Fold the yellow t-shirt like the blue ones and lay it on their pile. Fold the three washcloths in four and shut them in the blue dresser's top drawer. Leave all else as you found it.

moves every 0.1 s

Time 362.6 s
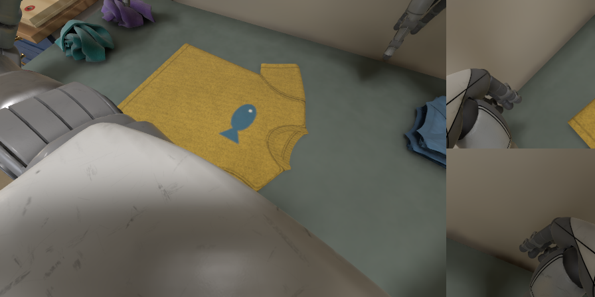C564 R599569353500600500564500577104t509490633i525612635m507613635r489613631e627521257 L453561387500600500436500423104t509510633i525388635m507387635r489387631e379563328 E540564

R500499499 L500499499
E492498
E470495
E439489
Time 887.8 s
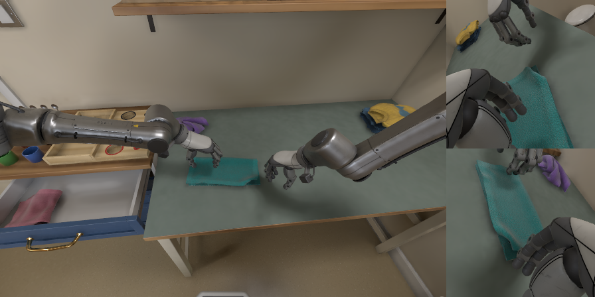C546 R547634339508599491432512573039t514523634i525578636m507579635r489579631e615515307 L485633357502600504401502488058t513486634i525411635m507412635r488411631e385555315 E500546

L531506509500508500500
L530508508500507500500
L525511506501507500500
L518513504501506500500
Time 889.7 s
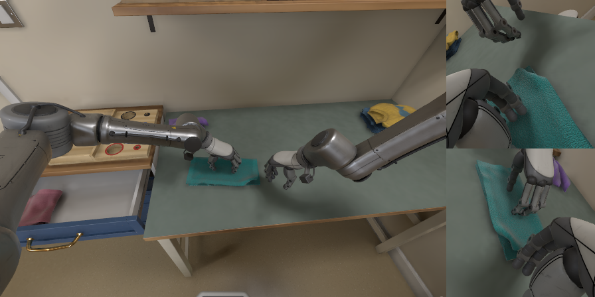C546 R547634339508599491432512573039t514523634i525578636m507579635r489579631e615515307 L501647362502600504400502503059t513486634i525411635m507412635r488411631e402565324 E500546

hold
L499501499
hold
L499500499
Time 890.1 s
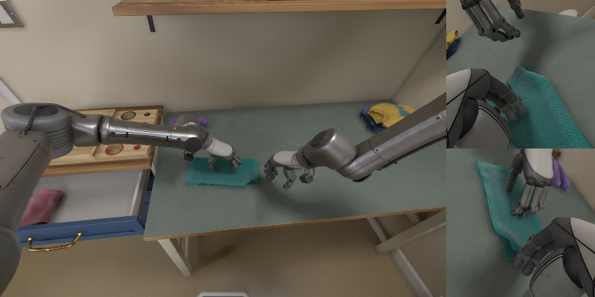C546 R547634339508599491432512573039t514523634i525578636m507579635r489579631e615515307 L501647362502600504400502503059t513486634i525411635m507412635r488411631e402565324 E500546

L500501499t500497500i500501500r500502500
Lt500492500i500504500m499502500
Lt500497500i500503500m499503500r500503500
L500500499t500492499i500505500r500505500
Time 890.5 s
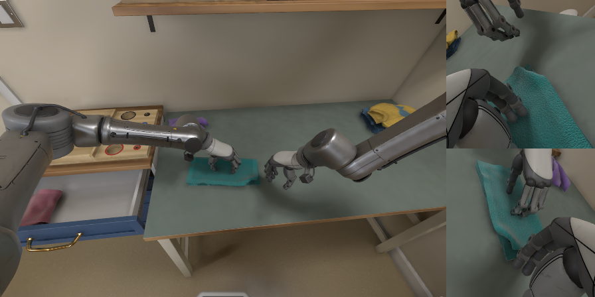C546 R547634339508599491432512573039t514523634i525578636m507579635r489579631e615515307 L501648362502600504400502503053t513482634i525414636m506413635r488413632e402565324 E500546

L500501499t501479496i499512498m500507499r500506500
Lt502474494i499515497m500508498r500505500
L499501499t501485497i499509499m500507499r500506500
Lt499498500i500503500m500505500r500507500
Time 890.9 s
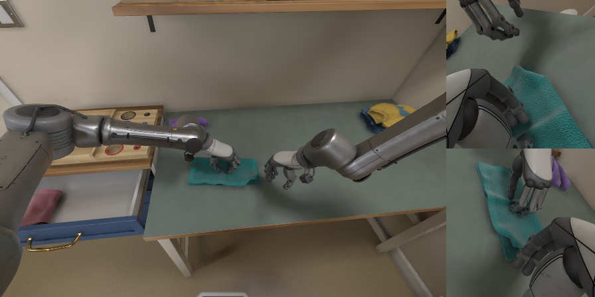C546 R547634339508599491432512573039t514523634i525578636m507579635r489579631e615515307 L501648362502600504400502503019t517460630i524428633m506422634r488420632e403566324 E500546

L499501498t498506503r500507500
Lt498507503i501499501m500503501r500506500
L499501499t498506502
L499501499r500503500
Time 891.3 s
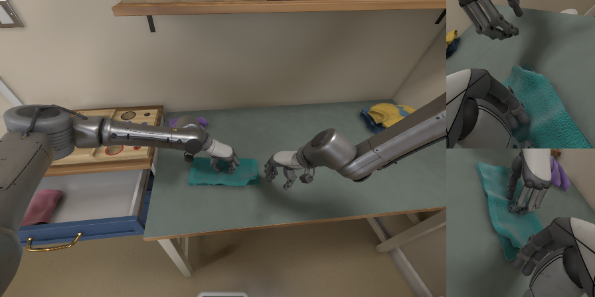C546 R547634339508599491432512573039t514523634i525578636m507579635r489579631e615515307 L501649362503600504400502503023t516466633i524428634m506424635r488428632e403566324 E500546

Lm500502500r500502500
L499502499t499504501r500502500
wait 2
Lt499505501i500497501m501500500r500499500
Lt498509501i500494501m500497500r500494500
Lt498513501i500491501m500493500r500488500
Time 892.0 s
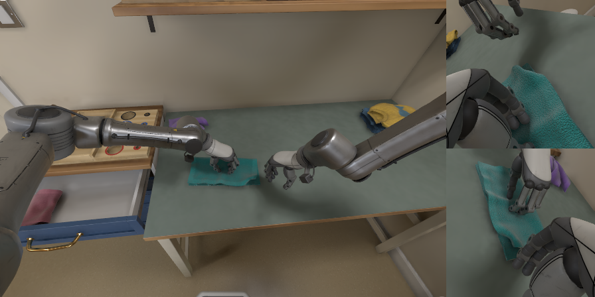C546 R547635339508599491432512573039t514523634i525578636m507579635r489579631e615515307 L501649362503600504400503503027t515469633i524427635m506424635r488427632e403566324 E500546

Lt498513501i500490501m500493500r500488500
Lt498513501i501490501m500493501
Lt498513501i501491501m500494501
Lt498514501i501491500m500494501
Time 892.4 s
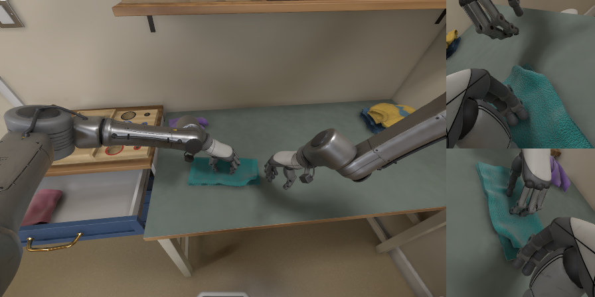C546 R547634339508599491432512573039t514523634i525578636m507579635r489579631e615515307 L501649362503600504400503503043t514478634i525420635m506418635r488417632e403566324 E500546

Lt498512501i501492500
L500501499t498510500
hold
Lt500501500i500502500m500502500r500502500
Lt500494500m500501500r500504500
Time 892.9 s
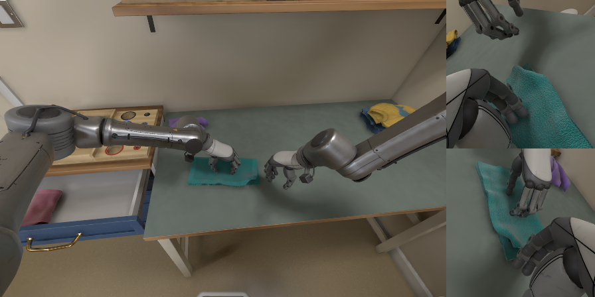C546 R547634339508599491432512573039t514523634i525578636m507579635r489579631e615515307 L501649362503600504400502503049t513481634i525416635m506416635r488417632e403566324 E500546

Lt502479497i499510499m500505499
L498502499t503466491i498518497m500509498
Lt504464487i498521495m500512497r500503500
Lt501479492i499515496m500511498r500506500
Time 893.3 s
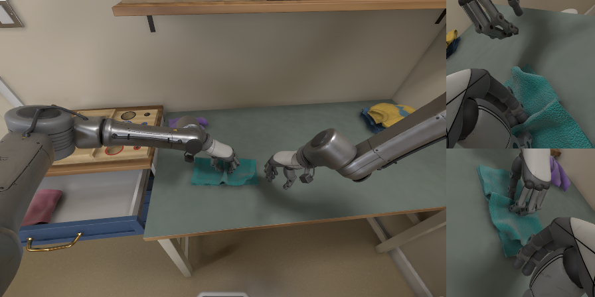C546 R547634339508599491432512573039t514523634i525578636m507579635r489579631e615515307 L501649362503600504400503503009t519452627i524430633m506424633r488421632e403567324 E500546

Lt498497500i500508499m500507500r500508500
L499501499t497506504i500504500m500503501
Lt497509505i500503500r500505500
Lt497509504i500502500r500504500
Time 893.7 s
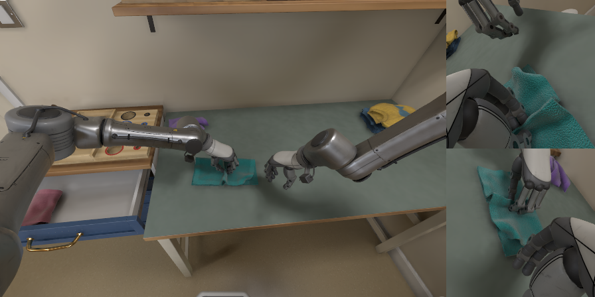C546 R547634339508599491432512573039t514523634i525578636m507579635r489579631e615515307 L501649362503600504400503503009t518455630i524431634m506429634r488429632e403567324 E500546

Lt498506502i500501500m500501500r500502500
Lt498509502i501498501m500499501r500498500
Lt498513503i501495501m500497501r500494500
Lt498513502i501494501r500494500
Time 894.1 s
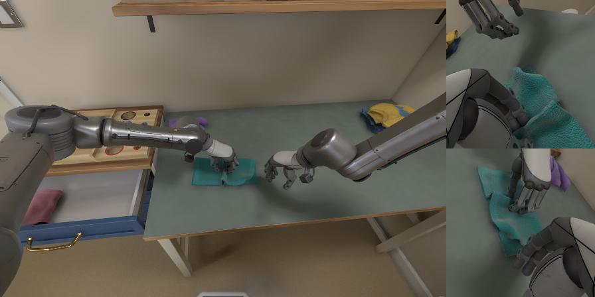C546 R547634339508599491432512573039t514523634i525578636m507579635r489579631e615515307 L501649362503600504400503503017t516463632i524430634m506428634r488429632e403567324 E500546

Lt498512502i501494501m500496501
L499503498t498511502i501494501
Lt498508502i501497501m500499501r500501500
L499502498t500500501i500499501r500504500
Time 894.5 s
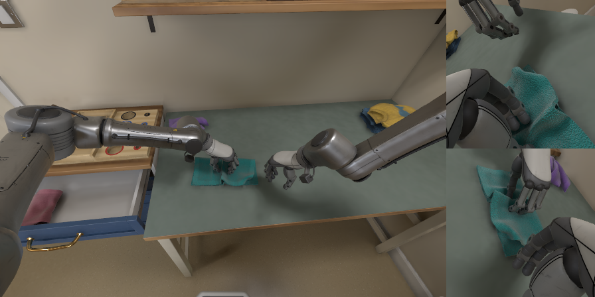C546 R547634339508599491432512573039t514523634i525578636m507579635r489579631e615515307 L501649362503600505400503503026t515470634i525428635m506427635r488426632e403567324 E500546

Lt500492499i500503500m500502500r500506500
Lt501486496i499507498m500504499
Lt502479493i499511497m500506498r500504500
L499502499t501483494i499510497m500506498
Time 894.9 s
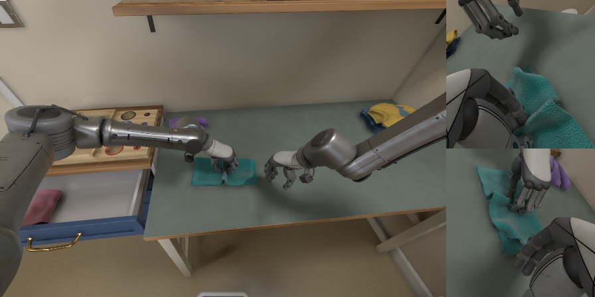C546 R547634339508599491432512573039t514523634i525578636m507579635r489579631e615515307 L501649362503600504400503503009t518456630i524433634m506430634r488432632e403567324 E500546

L499501499t501480492i499513496m500508498
Lt501480491i498515495m500508497
L499502499t502478490i498517494m500509497r500502500
Lt501479490i498518494m499510497
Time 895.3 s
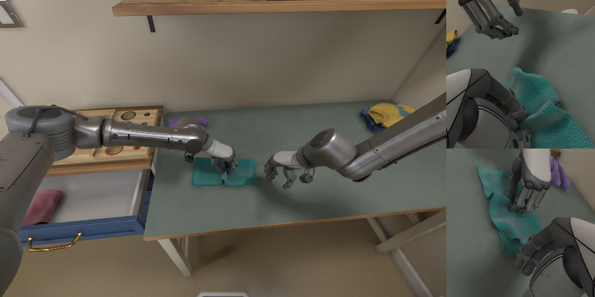C546 R547634339508599491432512573039t514523634i525578636m507579635r489579631e615515307 L501649362503600504400503503003t519451629i524433634m507431634r488434632e403567324 E500546

Lt501479489i498519493r500503500
Lt502479489i498520493m499511496
Lt502478488m500511496r500503500
Lt502478488i498521492m500511496
Lt502477488m500511496
L498501498t502477488m500512496
L498502498t502477488r500501499
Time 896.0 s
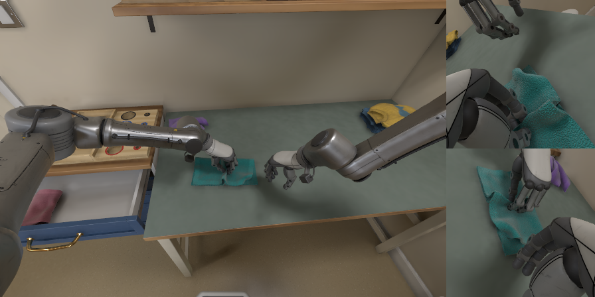C546 R547635339508599491432512573039t514523634i525578636m507579635r489579631e615515307 L501649362503600504400503503001t519451629i526434635m506433635r488437632e403567324 E500546

Lt502477488i496521492r500502499
Lt502477488
Lt502476488m499512495
Lt502476487i498522491m499512495r500501500
L499502500t502476487
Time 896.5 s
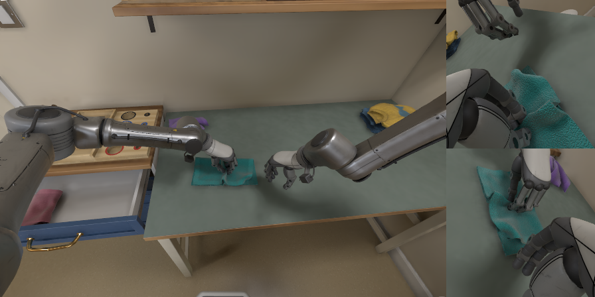C546 R547634339508599491432512573039t514523634i525578636m507579635r489579631e615515307 L501649362503600504400503503001t519451630i524433635m506434635r488439631e403567324 E500546

Lt502476487i497523491r500501500
Lt502476487m500513495
Lt502475487r500501500
Lt502475487
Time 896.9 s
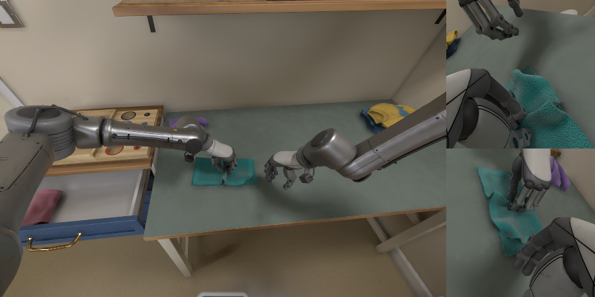C546 R547634339508599491432512573039t514523634i525578636m507579635r489579631e615515307 L501649362503600504400503503001t519451630i524434636m506435635r488439631e403567324 E500546

L499501500t502475487r500501500
L499495500t502474486i498523490
L499487499t503474486r500501500
L499481499501499501500t503474486
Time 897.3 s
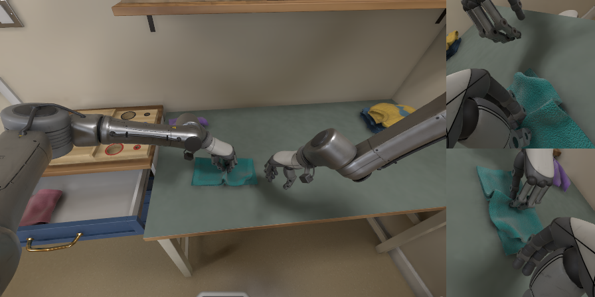C546 R547635339508599491432512573039t514523634i525578636m507579635r489579631e615515307 L501646362502600504400502503001t519451630i524434636m507434636r489440631e402565324 E500546

L499479498t503474486
L499479498t503474486i498524490
L500479499t503474486m499513494
L500480499500500501500t503474486r500501500
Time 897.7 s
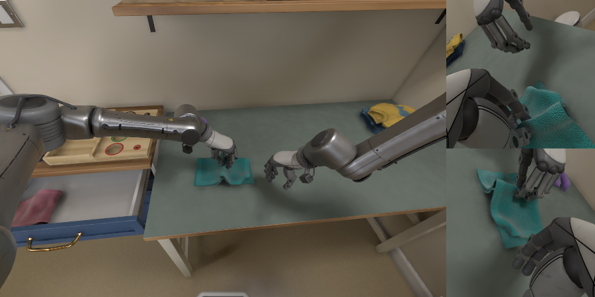C546 R547634339508599491432512573039t514523634i525578636m507579635r489579631e615515307 L501638362502600505400502502000t519450630i527434636m506435636r489440631e401560324 E500546

L499480498t502475486
L498479498501499501500t502475486
L497480498t502475486e496486499
L496480497t502475486e498486500
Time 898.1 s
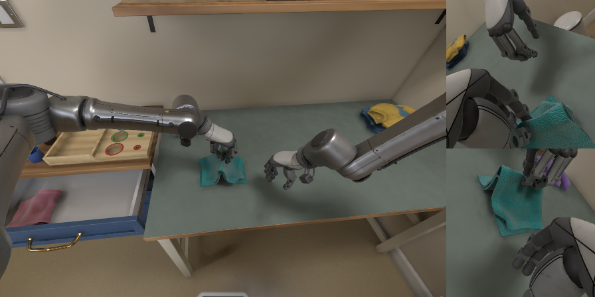C546 R547635339508599491432512573039t514523634i525578636m507579635r489579631e615516307 L500629361500600506400500501000t519450630i528434636m506436635r489441631e399555324 E500546

L496480497500499500500t502475486
L495480498501499501500t502475486
L495480497501499501500t502475486
L494481497t502475486
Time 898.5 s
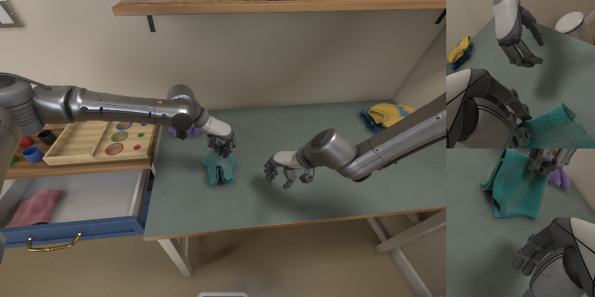C546 R547634339508599491432512573039t514523634i525578636m507579635r489579631e615515307 L498621361499600507400500499000t519450630i528435636m506436635r489441631e396549323 E500546

L494481497t502475486
L493480497501499501500t502475486
L493481497t502475486
L496488497t502475486m500512495
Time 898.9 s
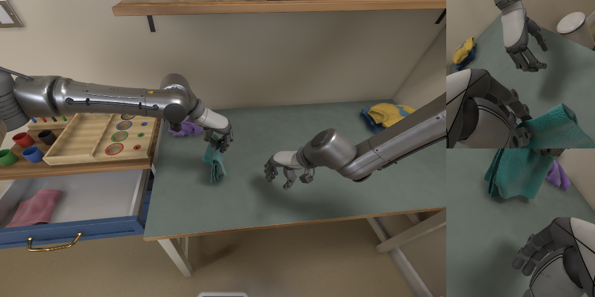C546 R547634339508599491432512573039t514523634i525578636m507579635r489579631e615515307 L495613360499600508400499498000t519450630i528435636m506436635r489441631e393544321 E500546

Lt502475486
Lt503475486
Lt503474486r500501500
Lt503474486
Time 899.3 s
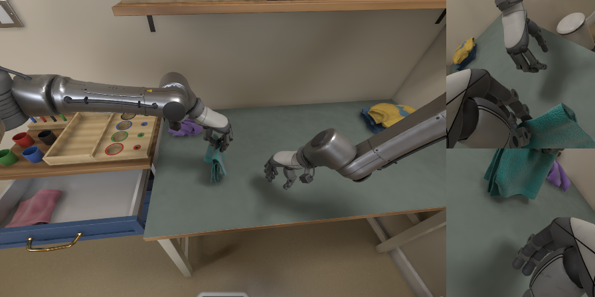C546 R547634339508599491432512573039t514523634i525578636m507579635r489579631e615515307 L495613360499600508400499498000t519450630i528434636m506436635r489442631e393543321 E500546

Lt503474486
Lt503474486i493524490m500513494
Lt503474486
Lt503474485
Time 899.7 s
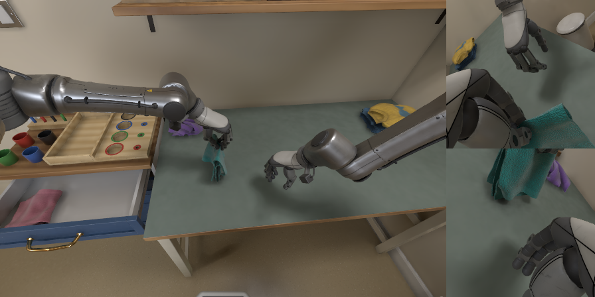C546 R547634339508599491432512573039t514523634i525578636m507579635r489579631e615515307 L495613360499600508400499498000t519450631i519433636m505438635r489442631e393543321 E500546

Lt503474485i502526489
Lt503474485
Lt503474485
Lt503473485i489520491m500512494r500501500
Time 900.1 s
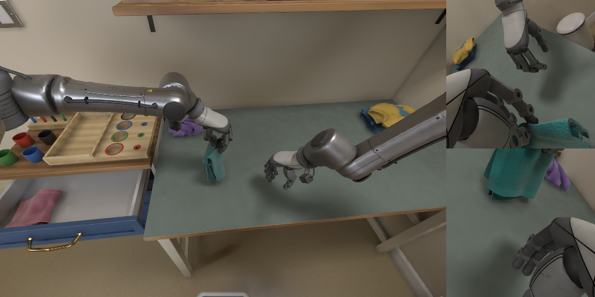C546 R547634339508599491432512573039t514523634i525578636m507579635r489579631e615515307 L495613360499600508400499498000t519450631i533439635m506437635r489442631e393543321 E500546

Lt503472485i488519492r500502500
Lt503472485i490521491
Lt503472484i495524489
Lt503472484i496526489m500512494
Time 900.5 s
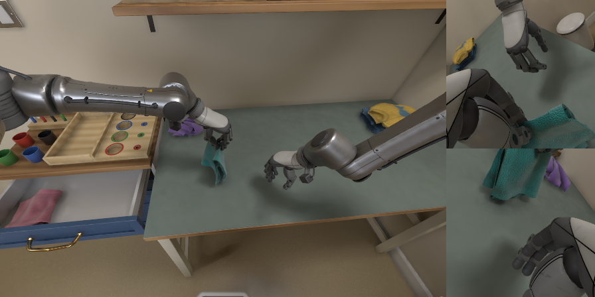C546 R547634339508599491432512573039t514523634i525578636m507579635r489579631e615515307 L495613360499600508400499499000t519450631i519434636m505439635r489444631e393543321 E500546

Lt503472484i501527489
Lt503472485
Lt503472484m501512494
Lt503472484
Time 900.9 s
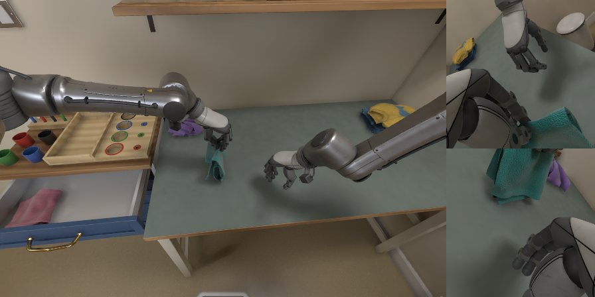C546 R547634339508599491432512573039t514523634i525578636m507579635r489579631e615515307 L495613360499600508400499499000t519449631i524435636m506439635r489444631e393543321 E500546

Lt503472484
Lt503472484
Lt503472484
Lt503472484
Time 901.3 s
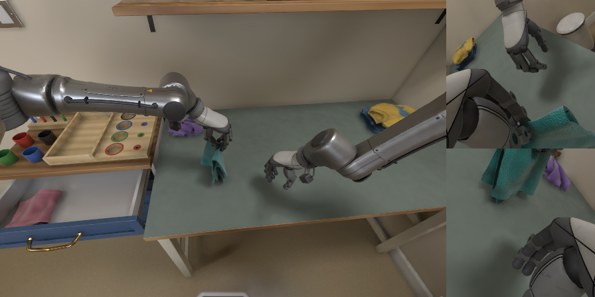C546 R547634339508599491432512573039t514523634i525578636m507579635r489579631e615515307 L495613360499600508400499499000t519449631i524435636m507439635r489444631e393543321 E500546

Lt503472484
Lt503472484
Lt503472484
Lt503472484
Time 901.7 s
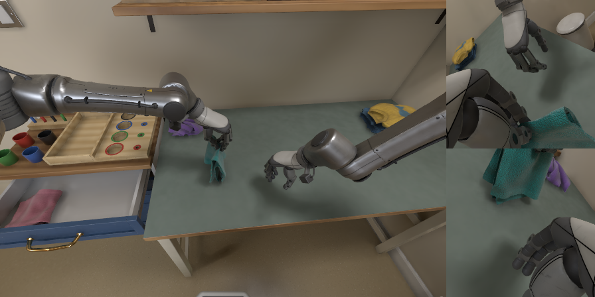C546 R547634339508599491432512573039t514523634i525578636m507579635r489579631e615515307 L495613360499600508400499499000t519449631i524435636m507439635r489444631e393543321 E500546

Lt503472484
Lt503472484
Lt503472484
Lt503472484
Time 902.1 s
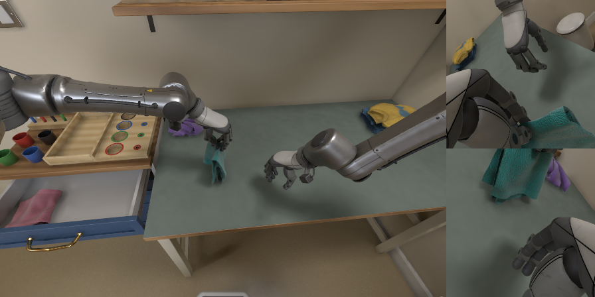C546 R547634339508599491432512573039t514523634i525578636m507579635r489579631e615515307 L495613360499600508400499499000t519449631i524435636m507439635r489444631e393543321 E500546

Lt503472484
Lt503472484
Lt503472484
Lt503472484
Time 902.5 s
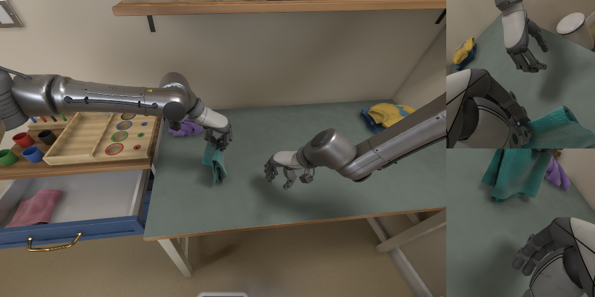C546 R547634339508599491432512573039t514523634i525578636m507579635r489579631e615515307 L495613360499600508400499499000t519449631i524435636m507439635r489444631e393543321 E500546

Lt503472484
R500497500501499501500 L491496496t503472484
R500492501503497502500 L475492491t503472484e480492487
R500488502505495502500e515505489 L462488487t503472484e470488479
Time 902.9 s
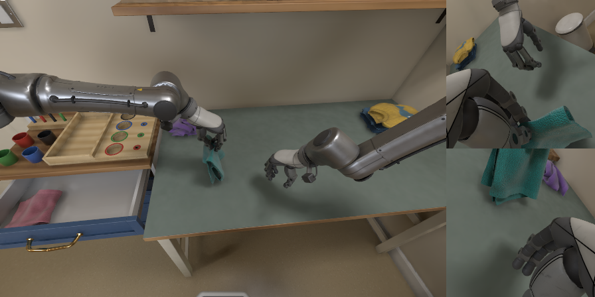C546 R547633339506600494430509571039t514523634i525578636m507579635r489579631e617515305 L488611358499600508400499498000t519449631i524435636m507439635r489444631e389542318 E500546

R500488502506493502500 L457488486501500500500t503472484e466489474
R500489504506493503500 L456489486t503472484e468491473
R500489507505494503500 L457490487t503472484e470492472
R501489508505494503500 L457492487t503472484e472492471
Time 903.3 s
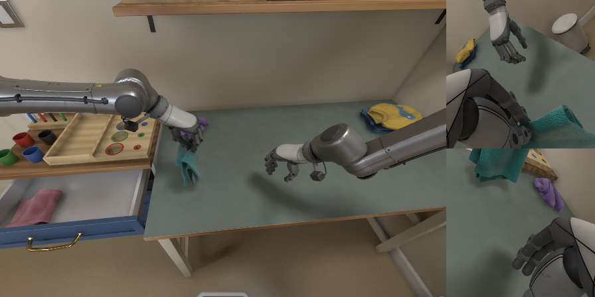C546 R547628343503600502423501564039t514523634i525578636m507579635r489579631e624517301 L470606353499600510400499498000t519449631i524435636m507439635r489444631e375537306 E500546

R501490508505494503500 L456494487t503472484e473492469
R501490508505494503500 L457494487500500500500t503472484
R500491509505494504500 L457495488t503472484
R501492510506493503500 L457497488t503472484
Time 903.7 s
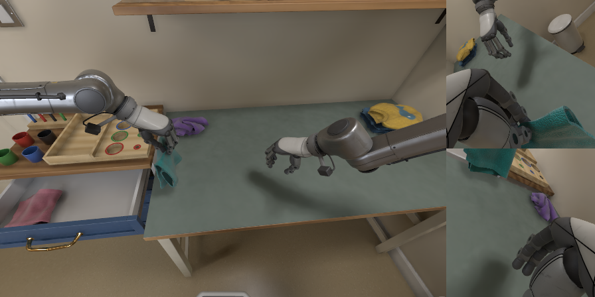C546 R548624347498599510418492557039t514523634i525578636m507579635r489579631e629520296 L452604348499599510400500499000t519449631i524435636m507439635r489444631e363534292 E500546

R500492511506493503500 L457498488t503472484
R498492514505492503500 L457499488500500501500t503472484
R495492516505491502500 L456501489t503472484e486491470
R492492519506491502500 L456503489500499502500t503472484
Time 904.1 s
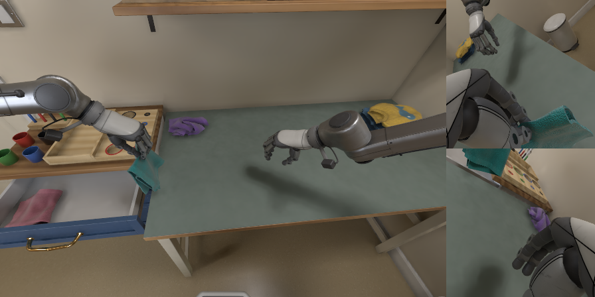C546 R546621354493598517412486545039t514523634i525578636m507579635r489579631e632526295 L433605344499599511400499498000t519449631i524435636m507439635r489444631e356531277 E500546

R489493522506491503500 L456503489t503472484
R487493525505490502500 L457504488499500502500t503472484
R485493526505490502500 L458505488t503472484
R483493527506491502500 L457506489t503472484
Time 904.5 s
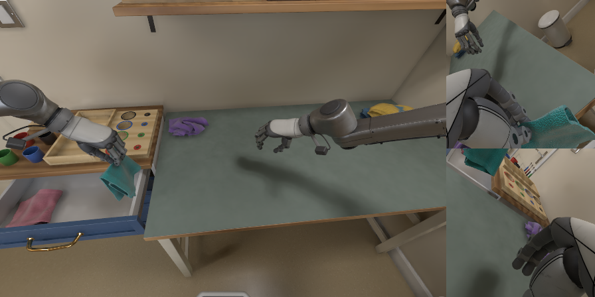C546 R541618364488597522407481532039t514523634i525578636m507579635r489579631e630532299 L417607340497599510400497498000t519449631i524435636m507439635r489444631e351529265 E500546

R483494527506491503500 L457506489t503472484
R482494526506490503500 L457506489500500502500t503472484
R483495526506490502500 L457507490t503472484
R485496525506491502500 L458508491500500502500t503472484
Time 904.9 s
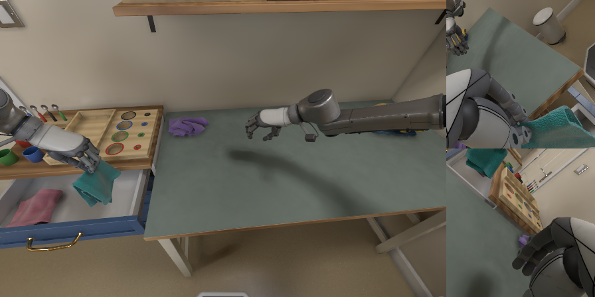C546 R532616377480594529404476515039t514523634i525578636m507579635r489579631e625540306 L396610335496599511400496498000t519449631i524435636m507439635r489444631e350527256 E500546

R486497522506491502500 L458508492499499502500t503472484
R488498519505492502500 L458508494t503472484
R489499517504494502500 L458509494500500502500t503472484
R491501515503495501500 L458510495500500503500t503472484
